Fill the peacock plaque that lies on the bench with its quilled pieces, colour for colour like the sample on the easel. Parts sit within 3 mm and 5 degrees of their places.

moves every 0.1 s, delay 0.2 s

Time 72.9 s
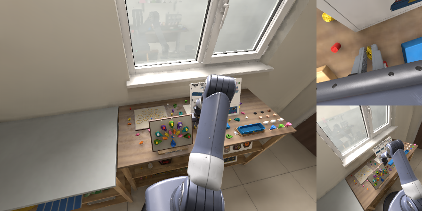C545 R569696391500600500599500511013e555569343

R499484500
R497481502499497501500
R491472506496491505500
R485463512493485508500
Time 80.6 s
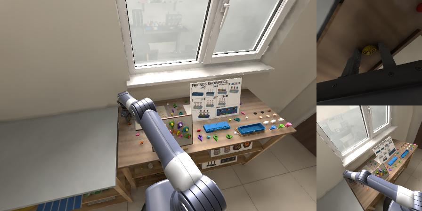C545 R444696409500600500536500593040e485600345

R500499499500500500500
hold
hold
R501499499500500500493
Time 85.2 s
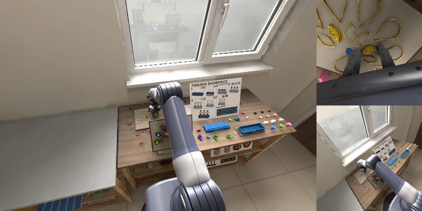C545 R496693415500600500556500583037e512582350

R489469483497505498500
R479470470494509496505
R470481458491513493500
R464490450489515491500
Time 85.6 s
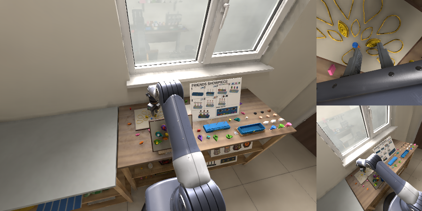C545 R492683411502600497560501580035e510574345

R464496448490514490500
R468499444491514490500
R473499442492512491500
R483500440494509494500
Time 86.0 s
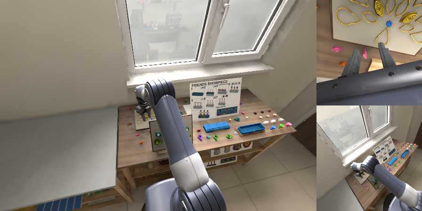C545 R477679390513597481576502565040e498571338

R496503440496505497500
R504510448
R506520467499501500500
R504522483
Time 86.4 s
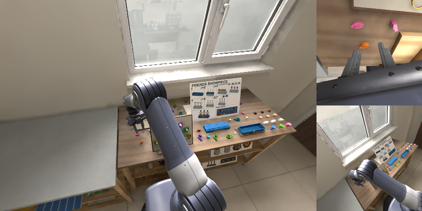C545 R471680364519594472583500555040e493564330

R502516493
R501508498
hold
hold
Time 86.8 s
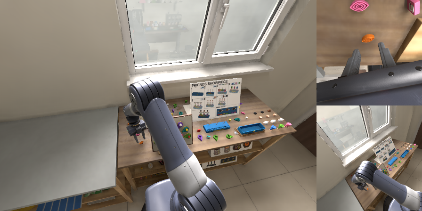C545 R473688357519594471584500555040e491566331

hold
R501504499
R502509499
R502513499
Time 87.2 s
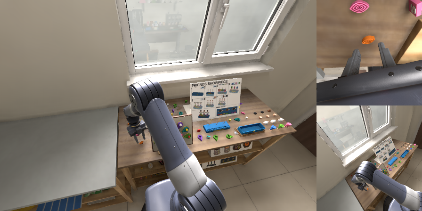C545 R473689357519594471584500555040e491567331

R502514499
R501510499
R501505499
hold
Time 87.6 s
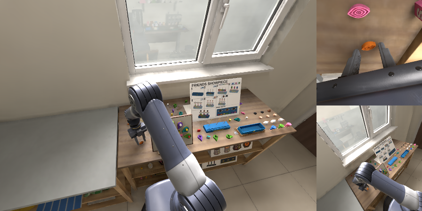C545 R473694357519594471584500555040e490570333

hold
R501499500500500500485
hold
hold
hold
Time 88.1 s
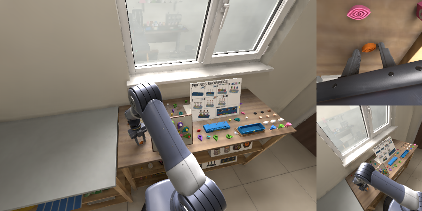C545 R473695357519594471584500555035e490571334

hold
R501499499500500500493
R501499499500500500504
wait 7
R501492500
R500483501
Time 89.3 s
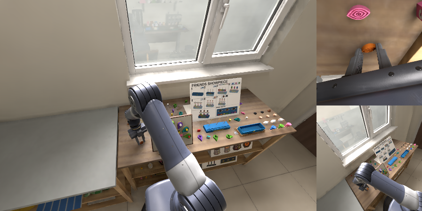C545 R473695357519594471584500555030e490571334

R498473509
R494467521
R492475538500497500500
R492489553501493501500
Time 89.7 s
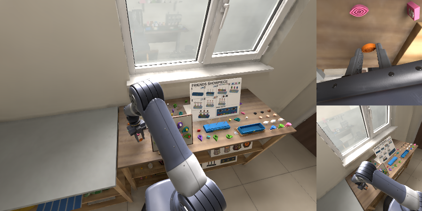C545 R471685362519594471584500555030e492566332

R503498560501484501500
R516500561502475501500
R526500559503469501500
R531500558502465501500
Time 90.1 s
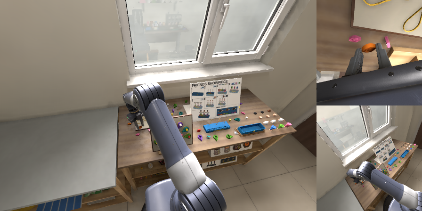C545 R472682386523594477569501572030e493577340

R533501554501465499500
R531504549501467497500
R525508538500473497500
R518511526500481498500
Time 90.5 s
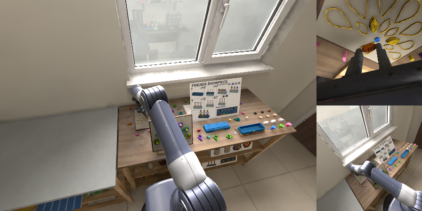C545 R485683410532595492526500597030e498586347

R510510514500490499500
R505508506500495499500
hold
R500501499
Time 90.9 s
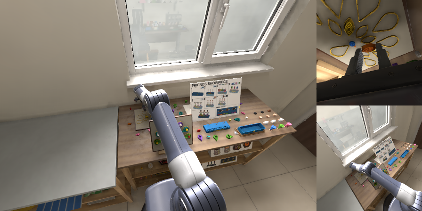C545 R490687418535594497507501600030e499593350

hold
hold
R501504499
R501508499
R501508500
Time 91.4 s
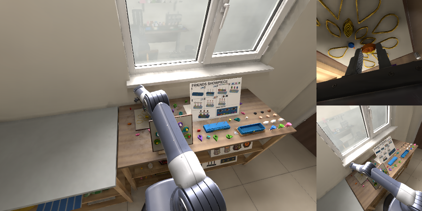C545 R490688418535594497507500600030e499593350

R501505500
R501504499
R501503499
hold
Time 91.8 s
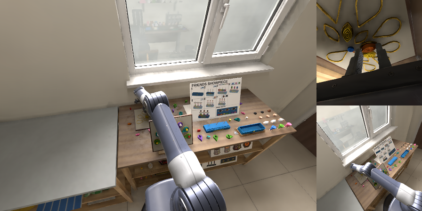C545 R490691418535594497507500600030e499595351

hold
hold
R501499499500500500514
R501499499500500500505
hold
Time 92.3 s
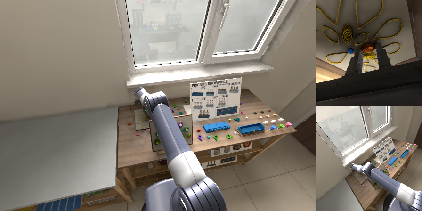C545 R490692418535594497507500600030e499596351

hold
R501495500
R501488499
R495483494502504502500
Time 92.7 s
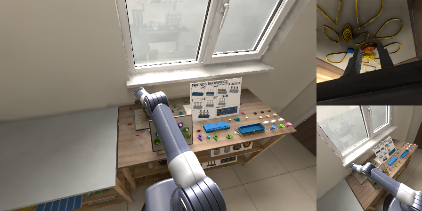C545 R490692418535594497507500600035e499595351

R484482485505511504500
R471486474507520506505
R461492465508528509500
R455496458509534512500
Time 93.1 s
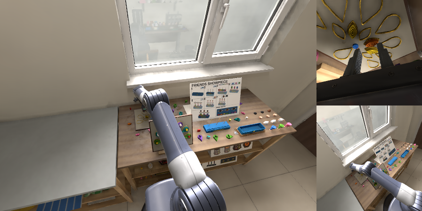C545 R486685413531595498518496598036e497586346

R456499453508536512500
R465500448506536512500
R480500445504535512500
R493502448503530511500
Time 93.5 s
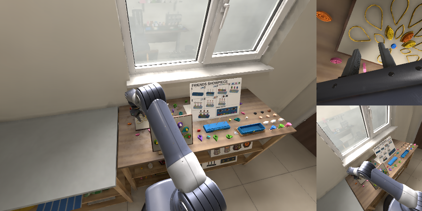C545 R467684395515599499565491576040e492572336

R502508460501521508500
R504511474500513505500
R503510488500506502500
R502506496
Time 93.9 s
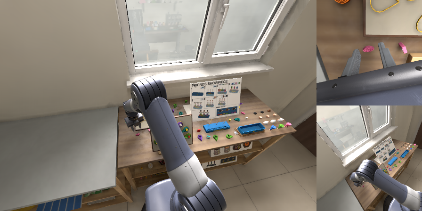C545 R464687375501600500590499545040e493563330

R501503499
R501500499
hold
hold
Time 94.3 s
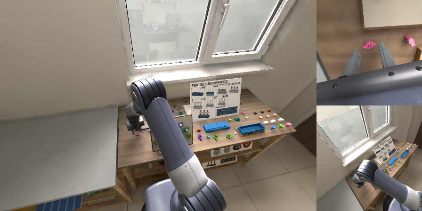C545 R464689374500600500591499542040e493564330

R501504500500501501500
R501509500500502501500
R501513499500503500500
R501513499500503500500
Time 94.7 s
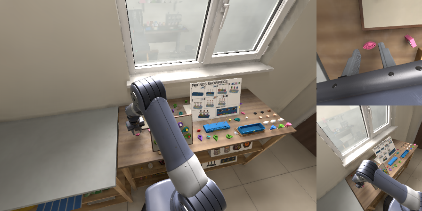C545 R464691374500600500591500541040e493565331

R501509500500502500500
R501505500
hold
hold
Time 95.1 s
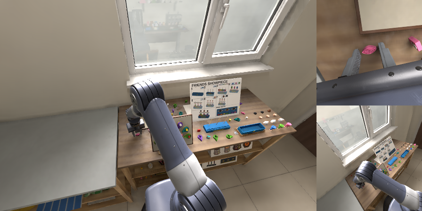C545 R464696374500600500593500538040e491568333

R501499499500500500485
hold
hold
hold
hold
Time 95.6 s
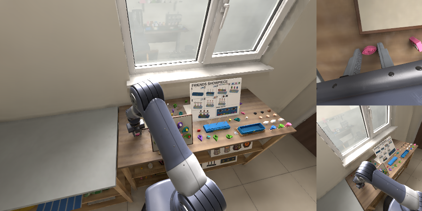C545 R464696373500600500593500538030e491568333

R500499500500500500493
R500499500500500500504
hold
hold
hold
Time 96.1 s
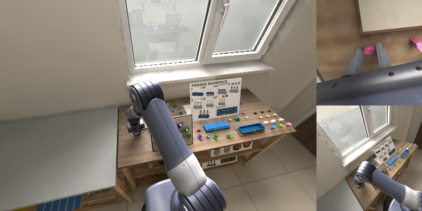C545 R464696374500600500593500538030e491568333

hold
R501493499
R502485500501502501500
R505476506501507501500
R508471515500515500500
R512476527499527500500
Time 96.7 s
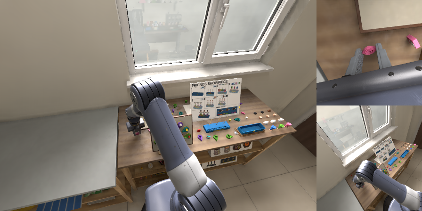C545 R465690375500600501594500533030e493564331

R517485536499536500500
R519493540500541500500
R519497542500542500500
R519499541500541500500
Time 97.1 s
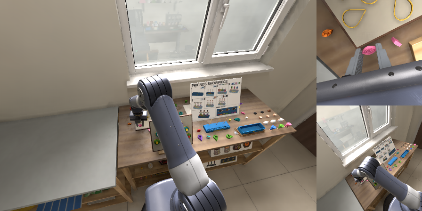C545 R471683389500600499599500484030e499565335

R519500541501541500500
R518502538501539500500
R518504536500537500500
R513508527500528500500
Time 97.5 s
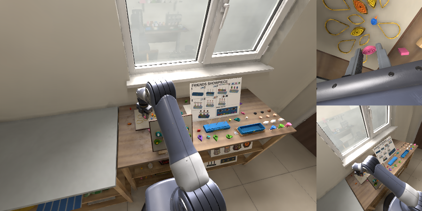C545 R479683407500600499571500429030e504575344

R509510518501519500500
R505509509501510500500
R502507504501504500500
R501503500500501500500
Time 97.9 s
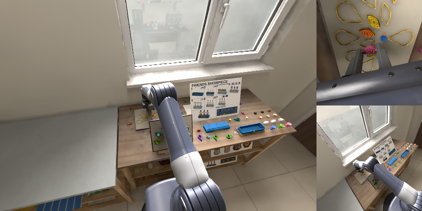C545 R483687416500600499545499411030e506583349

hold
hold
hold
R500504499
R500507499
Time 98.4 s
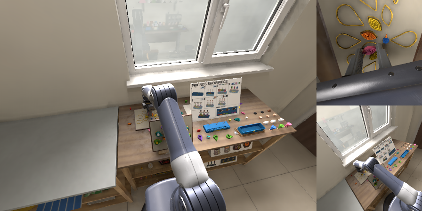C545 R483688416500600499544499410030e506584349

R501507500
R501506500
R501505499
R500503499
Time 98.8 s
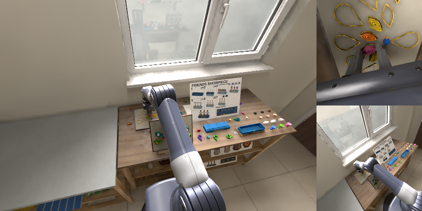C545 R483691416500600499544499410030e506586350

hold
hold
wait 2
R501500500500500500515
R501500500500500500505
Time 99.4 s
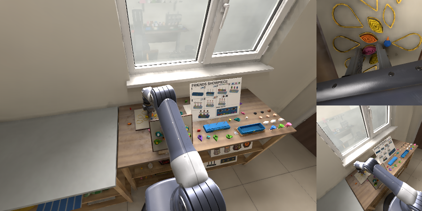C545 R483693416500600499544499410030e506586350

hold
hold
R500495499
R500488499
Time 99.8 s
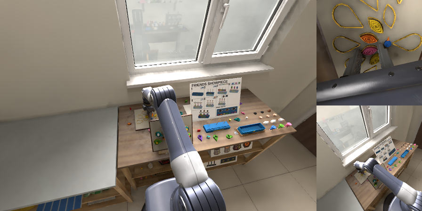C545 R483693417500600499544499410035e506587350

R496483496500495500500
R487482492500486500500
R476485486500475500505
R466490481500465500500
